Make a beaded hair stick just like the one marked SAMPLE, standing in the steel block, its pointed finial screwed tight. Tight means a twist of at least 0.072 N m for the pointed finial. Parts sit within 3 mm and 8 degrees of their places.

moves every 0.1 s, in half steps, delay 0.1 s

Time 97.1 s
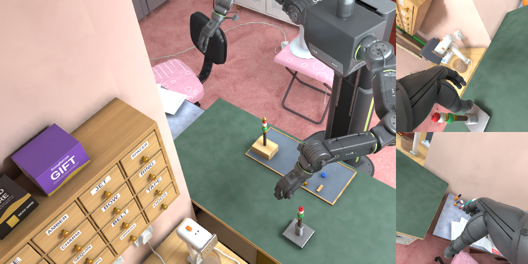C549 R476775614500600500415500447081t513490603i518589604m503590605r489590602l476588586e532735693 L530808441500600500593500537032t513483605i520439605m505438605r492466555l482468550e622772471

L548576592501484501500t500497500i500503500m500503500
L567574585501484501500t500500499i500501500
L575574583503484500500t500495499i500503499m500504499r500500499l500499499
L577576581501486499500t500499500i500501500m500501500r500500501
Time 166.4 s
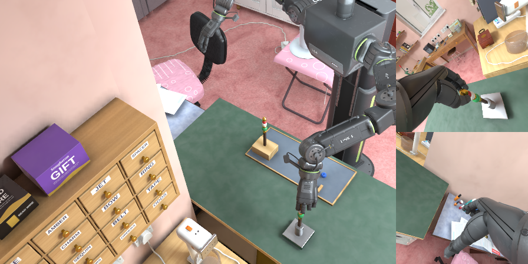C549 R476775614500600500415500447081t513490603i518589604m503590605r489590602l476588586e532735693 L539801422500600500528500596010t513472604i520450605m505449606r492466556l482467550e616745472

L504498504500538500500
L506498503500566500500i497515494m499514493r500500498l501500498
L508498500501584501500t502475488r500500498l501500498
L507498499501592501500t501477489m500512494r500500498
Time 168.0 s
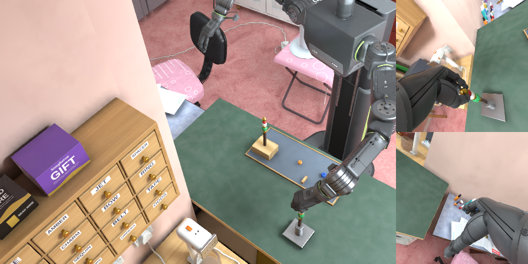C549 R476775614500600500415500447081t513490603i518589604m503590605r489590602l476588586e532735694 L540801421500600500600500491010t514472604i520447606m504450605r492465548l482466544e612758472

Lt501502500i500498500m500498500
L503498503t500506500i500494500m500494500r500500502l500500501
Lt499506500i500496499m501494500r500502503l500500502
Lr500501505
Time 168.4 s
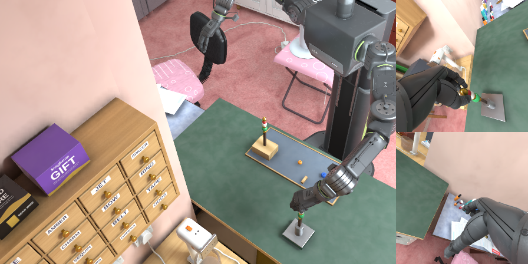C549 R476775614500600500415500447081t513490603i518589604m503590605r489590602l476588586e532735693 L540801421500600500600500491018t515475604i520443606m504446605r492466549l482466544e612758472

Lt498502500
Ll501502503
Li500501500r500500502
hold
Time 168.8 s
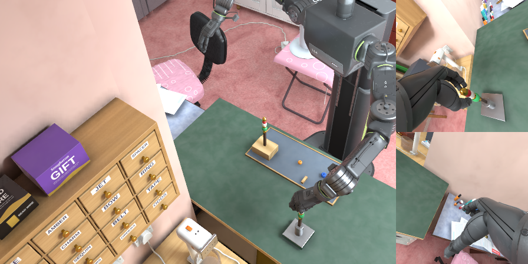C549 R476775614500600500415500447081t513490603i518589604m503590605r489590602l476588586e532735693 L540801421500600500600500491023t513478604i520442605m505443605r492467553l482468547e612758472

Lr500500502l500500501
hold
Ll500499501
Ll500499501
L500498503499472499500e530484494
L498498504499434499500
L500500506500402500500
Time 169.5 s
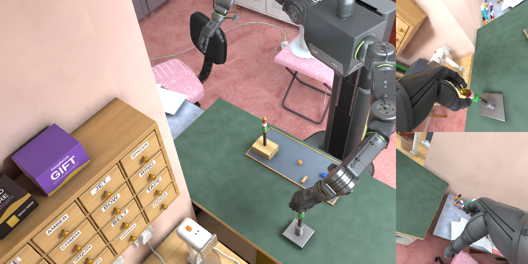C549 R476775614500600500415500447081t513490603i518589604m503590605r489590602l476588586e532735693 L540801421500600500600500494023t513478604i520443605m505443605r492467555l482467550e613757471

L501498507500386503500
L498498507498382504500
L497498506498380504500
L497498503498378504500e467460509
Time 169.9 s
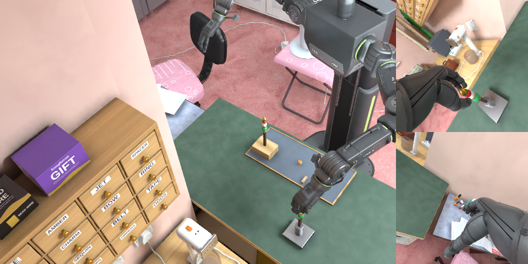C549 R476775614500600500415500447081t513490603i518589604m503590605r489590602l476588586e532735693 L540801421502600500586499551023t513478604i520443605m505443605r492467555l482467550e624751470

L499496501499378501500t500499500m500501500
L500494500499406501500t500495500i500504500m500505500
hold
Lt500496500i500505500m500505500
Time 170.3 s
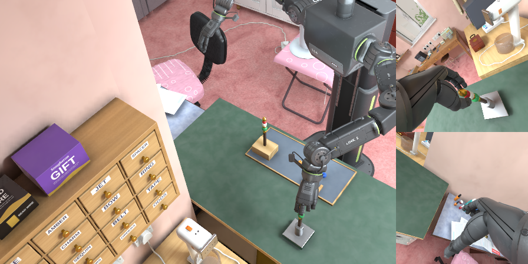C549 R476775614500600500415500447081t513490603i518589604m503590605r489590602l476588586e531735693 L539801421500600501536499593021t513477604i520444605m505444605r492467555l482467550e618745472

L503498503499496499500t500496500i500505500m500505500
L504500504499502499500t500499500i500501500m500501500
L503498506500504500500t501488496i499505498m500506497r500499499l500500499
L504500504500524500500t502477491i498510496m500510495r500500498l500500498
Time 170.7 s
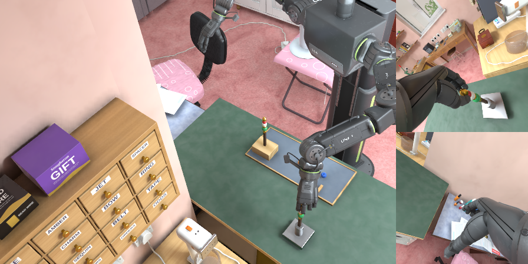C549 R476775614500600500415500447081t513490603i518589604m503590605r489590602l476588586e532735693 L539801422500600500528500596011t513473605i520449605m505449606r492467555l482467550e617745472

L506498503500552500500t502478491i498511496r500500497l501500498
L506498500500576500500t502477489i498512495m499512494l501499498
L507498499500590500500t502476489i498514495m499513494r500500498l501499498e540520493
L506498497501594501500t501475488i497515494r500500498l500500498
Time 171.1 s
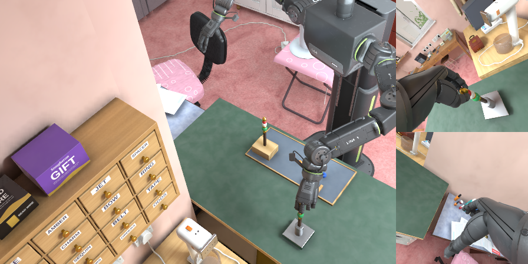C549 R475775614500600500415500447081t513490603i518589604m503590605r489590602l476588586e532735694 L540801422501600500549500587007t515469604i520449605m505450604r492466553l483467548e621746471

L506498497500594503500t500474486i497518493m500512494r500500498l500500498
L504496499500594503500t497476487m501509495r500500498l500500498
L504496499500594503500t494480490i497517493m501506497r500500498
L503496497501594501500t492486493i496512495m501505497r500500498l500500498
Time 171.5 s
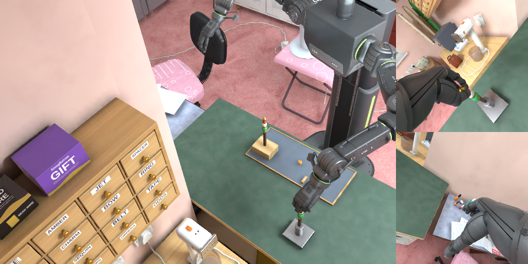C549 R476775614500600500415500447081t513490603i518589604m503590605r489590602l476588586e532735693 L540802421501600500587499550000t519464602i522449605m503455603r492467551l482467545e625751470

L501494499501594501500t490489495i495511496m500502499
L501496501500574503500t489491496i497511496m501500500r500499498l500499499
L500496506498548504500t494495498i497509497m500499501
Lt499497499i499505499r499500500
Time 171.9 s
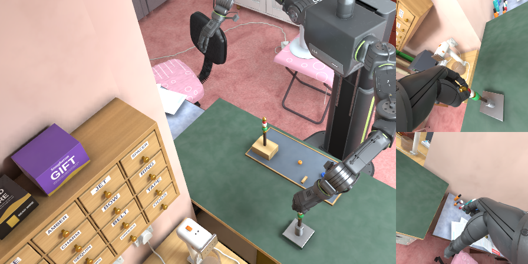C549 R476775614500600500415500447081t513490603i518589604m503590605r489590602l476588586e532735693 L540801420501600501600499501003t515466603i521446606m504455603r492466548l482466543e615757471

L503496506t505498500i501501500m499500500r500501501l500501500
Lt504499499i501500499m500499499
Lt503500499i500499499m500498499
Lt502501499i500499499m500497500
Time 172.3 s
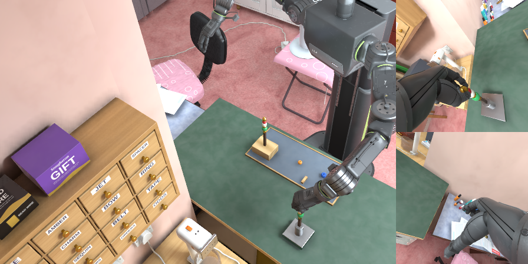C549 R476775614500600500415500447081t513490603i518589604m503590605r489590602l476588586e532735694 L540801421499600500600501491005t518467603i522445606m504455603r492467549l482466543e613757472

Lt501503500i500497500m500495501
Lt497508501i499497500m501490502r500500503l501501502
Lt495508502i498498500m501488503l500500504
Lt494507502i498501500m502491502r499499505l500500503
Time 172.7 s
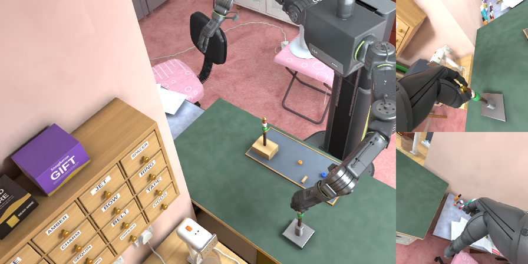C549 R476775614500600500415500447081t513490603i518589604m503590605r489590602l476588586e532735693 L540801421500600500600500491012t519470603i522442606m504450603r492467549l482467544e612757472

Lt496504501m501497501l500500503
hold
Lt499502500r500500502
Lt499501500m500501500l500500501
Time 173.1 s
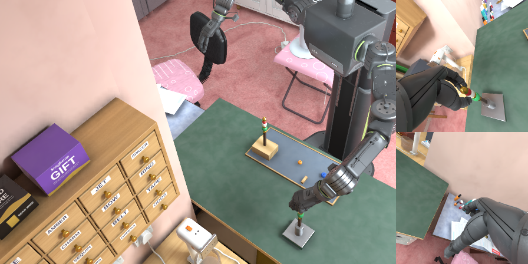C549 R476775614500600500415500447081t513490603i518589604m503590605r489590602l476588586e532735693 L540801421500600500600500491022t514478604i520443606m505442605r491466554l482467548e612757472

Ll500500502
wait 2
L500498503500458497500i500501500e541480494
L497498506500416497500
L497500508500382500500
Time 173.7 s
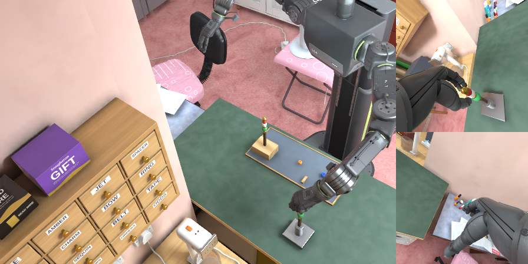C549 R475775614500600500415500447081t513490603i518589604m503590605r489590602l476588586e532735693 L540801420501600500600499502023t513478604i520443606m505443605r492466555l482467550e614757471

L498500510498370504500
L497498508498362504500
L496498504498356504500
L496496501497378503500t500495500i500506500m500505500
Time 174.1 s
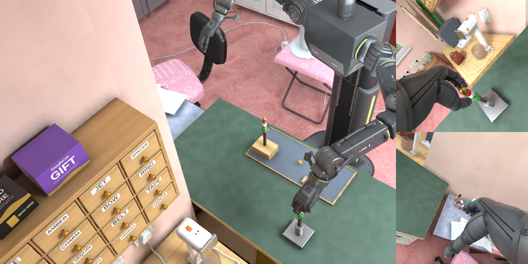C549 R476775614500600500415500447081t513490603i518589604m503590605r489590602l476588586e532735693 L540802422502600501572498569022t513478604i520444606m505443605r492466555l482467550e623749470

L497496500494422503500
L501496501496466501500i500506500m500505500
L506496503t500496500i500504500m500505500
L507498502500500500500t500493498i499505498m500503499
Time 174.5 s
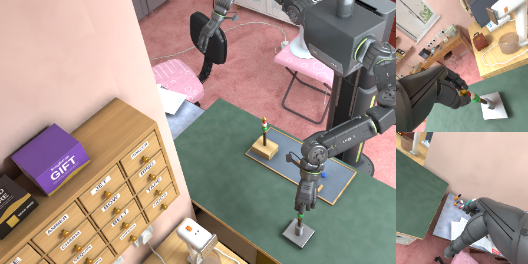C549 R475775614500600500415500447081t513490603i518589604m503590605r489590602l476588586e532735693 L539801422500600500536500593013t513474605i520449606m505448605r492466555l482467550e618745472

L507498502500504500500t502479491i498512495m499510495r500500498l500499498
L506498503500518500500t502475489i497514494m499512494l501500498
L506498503500544500500t502478490i498512495m499511494r500500497
L507498502500568500500i498513495m500512494l501500498
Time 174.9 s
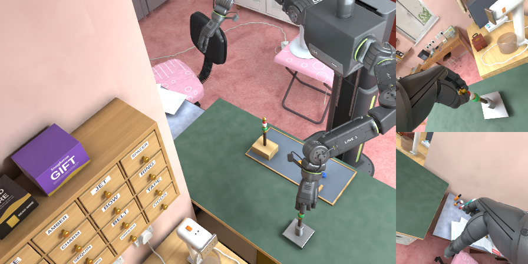C549 R475775614500600500415500447081t513490603i518589604m503590605r489590602l476588586e532735693 L539801422500600500541500591007t513470603i519451605m504449605r492466554l482467548e619745472

L507498499500582500500t502478490r500500498
L507496499500586500500t502479491r500500498l500500498
L504496499501588501500t500478490i496515494m500513494r500500498l500500498
L504496499501588501500t499479491i496515494m500511495r500500498
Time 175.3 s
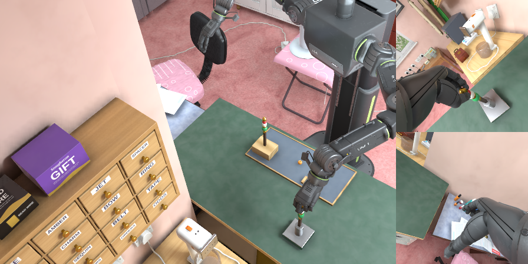C549 R476775614500600500415500447081t513490603i518589604m503590605r489590602l476588586e532735694 L540801421501600500577499564005t517469603i522451605m505450604r492466551l482467546e624748470

L503496500501590501500t497482492i496514494m500509496r500500498l500499498
L503496500500590503500t495484493i496513495m500507497r500499498
L503496500500590503500t493487495i496511496m500505498
L504498502500574503500t492488495i497510496m500504498r500499499l500499499
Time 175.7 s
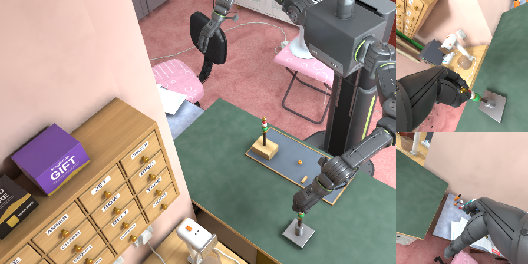C549 R476775614500600500415500447081t513490603i518589604m503590605r489590602l476588586e532735694 L540801421501600500598499519005t518469603i521450606m505452604r492466549l482466544e622754470

L504498504501548501500t491492497i498509497m500502500r500499499
L503498506500524500500t496496499i499505499m500501500
Lt501500500i500501500m501500500r500501500l500501501
Lt501500500i500499500m500499500r500501501
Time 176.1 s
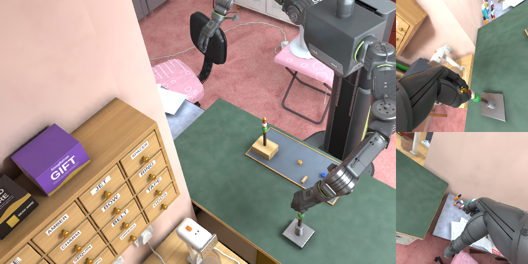C549 R475775614500600500415500447081t513490603i518589604m503590605r489590602l476588586e532735694 L540801421500600500600500492007t517470604i521449606m505452604r492465548l482465543e613757472

L503498503t501501500m500498500
Lt499502499i500498499m500498499
Lt499503499i500498499m500497499
Lt497506500i499494499m501492500r500500502l500500501
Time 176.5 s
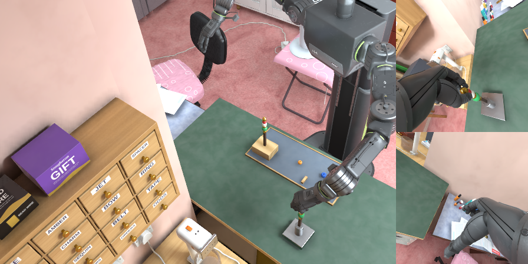C549 R476775614500600500415500447081t513490603i518589604m503590605r489590602l476588586e532735693 L540801420500600500600500491011t519472604i521446606m505450604r492466549l482466544e612758472

Lt496506501i499496500m501491501r500500503l500500503
Lt496505501m500494501r500501503
Lt497503501m500499501r500501503l500500501
Lt498501501i500501500r500500502l500500501
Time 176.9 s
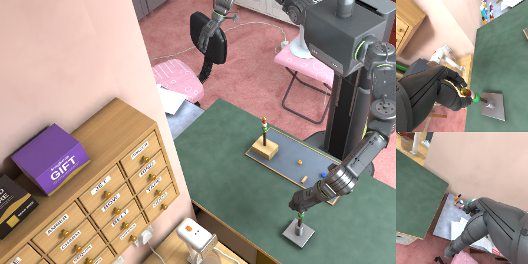C549 R476775614500600500415500447081t513490603i518589604m503590605r489590602l476588586e532735693 L540801421500600500600500491023t515478604i520442606m505441604r492467552l482466547e612757472

Lr500499503l501501503
Lt499500500
hold
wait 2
L500498503500458500500i500501500m500501500e547482491
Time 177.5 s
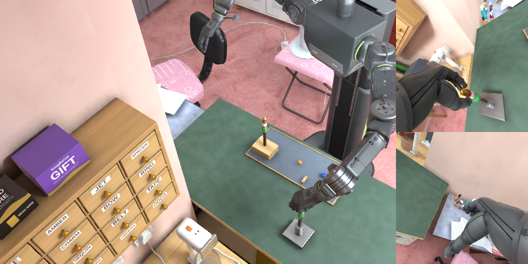C549 R476775614500600500415500447081t513490603i518589604m503590605r489590602l476588586e532735693 L540801421500600500600500491023t513478605i520443606m505443605r492466555l482467550e612757472

L498498504500416500500
L501500507499382501500
L501500510500370503500
L500498508498362504500
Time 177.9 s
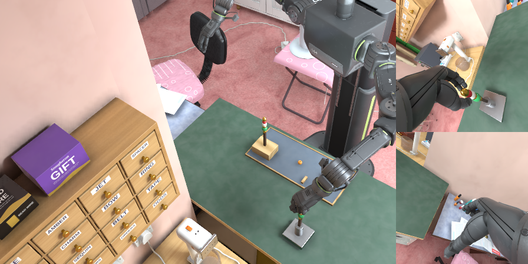C549 R476775614500600500415500447081t513490603i518589604m503590605r489590602l476588586e531735694 L540801420502600500596498528022t513478605i520444606m505443605r492466555l482467550e621753470

L497498506498356504500e466452510
L496496501496378504500t499495500i500506500m500505500
L499494499494422503500
L503494500496466501500t500495500i500507500
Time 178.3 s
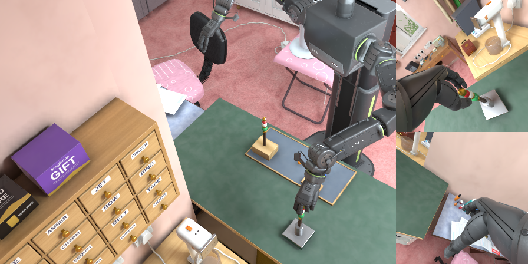C549 R476775614500600500415500447081t513490603i518589604m503590605r489590602l476588586e531735693 L540802422500600501549499587021t513478605i520445606m505444605r492466555l482467550e620746471

Lt500495500m500505500
L506498503500502500500t501491497i499505498m500504498
L504498504t502479491i498510495m499510495r500500498l500500498
L503500506500518500500t502481492
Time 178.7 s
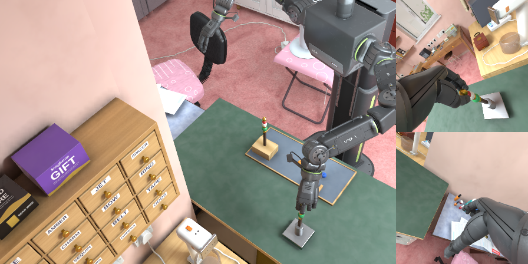C549 R476775614500600500415500447081t513490603i518589604m503590605r489590602l476588586e532735694 L540801421500600500536500593010t513472605i520451606m506448606r492466555l482467550e618745472

L504498504500544500500t502480491i498511495m499511494r500500497l501500498
L506498503500568500500t503474486i497515493m499515492l501500498
L506496500500582500500t503471484i497518492m500516492r500500498
L506496500500586500500r500500498l500500498
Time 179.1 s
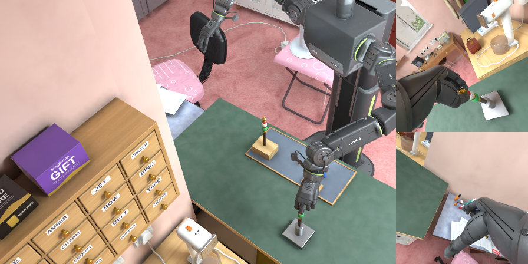C549 R475775614500600500415500447081t513490603i518589604m503590605r489590602l476588586e532735694 L540802422500600500554500584006t514468603i520451605m504449604r492466553l483467548e622746471

L504496499500588500500t502472484i499520491r500500498l500500498
L506496497501588501500t500471483i502517492m497514493r500500498
L506496497500588503500t497473485i502515493m497512494r500500498l500500498e476532498
L506498497500588503500t499483492i502511496m498509497r499500498
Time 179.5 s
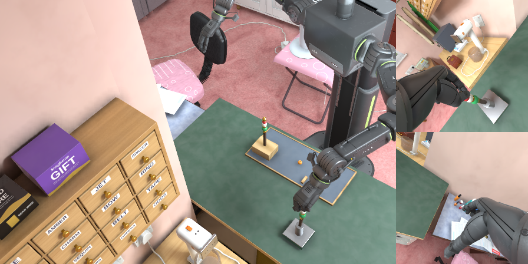C549 R476775614500600500415500447081t513490603i518589604m503590605r489590602l476588586e532735694 L540801422501600500587499549000t517462601i515456603m507454602r492466550l483467545e624751470

L506498497500590503500t499492497i502510497m500504499r499500498l500499498
L504498499500576503500t500495499m500503499r500499498
L504500502501550501500t499499501i497507498m500503500r500499499
Lt500501501i498506498m500501500r500499500l500500501
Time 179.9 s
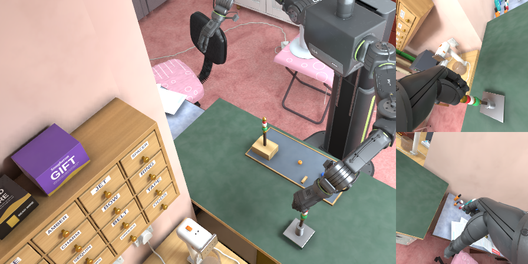C549 R476775614500600500415500447081t513490603i518589604m503590605r489590602l476588586e532735694 L540801421500600500600500501000t514456599i521454605m505456602r492466548l482467543e616756471

L506502503500508500500t499509503i499500499m500495501r500500503
Lt498519504i499492500m500488502r500499505l500500504
Lt498522505i500490500m500487502r500501506l500499505
Lt498523505l500501505
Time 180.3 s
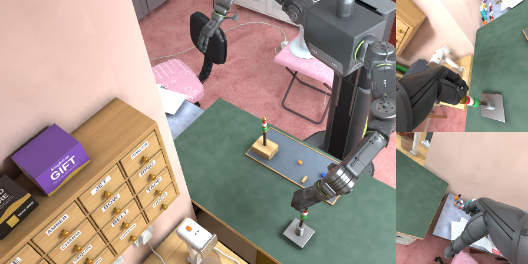C549 R476775614500600500415500447081t513490603i518589604m503590605r489590602l476588586e532735694 L540801421500600500600500491000t514459600i520452605m505453603r492466550l482467545e612757472

Lt498517502i500495500r500501503
L501498501t499506500r500500502
Lt500499499
Lt500496500
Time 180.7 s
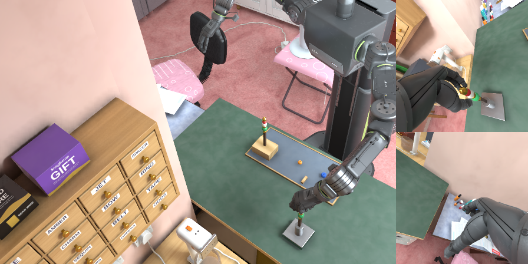C549 R476775614500600500415500447081t513490603i518589604m503590605r489590602l476588586e531735693 L541801421500600500600500491026t512482605i520443605m505443605r492466555l482467550e612757472

hold
hold
hold
L503480503t500503500i500497500m500496500
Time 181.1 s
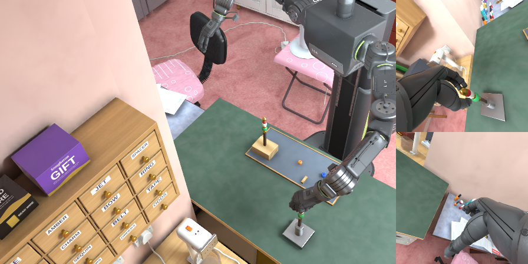C549 R476775614500600500415500447081t513490603i518589604m503590605r489590602l476588586e532735693 L540801421500600500600500491023t513479605i520443605m505443605r492466556l482468550e612757472

L503460503t500506500i500494500m500494500
L505436506
L511422514t500502500i500498500m500498500
L530424540t500505500i500495500m500495500e568456491
